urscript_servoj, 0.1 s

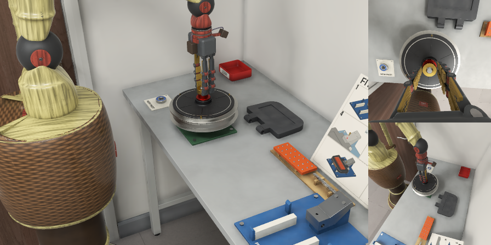R joints -5 7 32 103 0 38 167, 519 43 167, -1 0 -100, 30 -95 -1, 46. Torso joints 266. Base. Camera 192 -1284 874, 16 83 -53, 97 -22 -5
servoj([-0.0839, 0.1233, 0.5574, 1.7983, 0.0080, 0.6642, 2.9107])
rq_move(167)
set_torso([0.266])
set_base([0.000, 0.000, 0.0000])

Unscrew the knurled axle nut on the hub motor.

servoj([-0.0833, 0.1243, 0.5579, 1.7977, 0.0054, 0.6643, 2.8361])
rq_move(239)
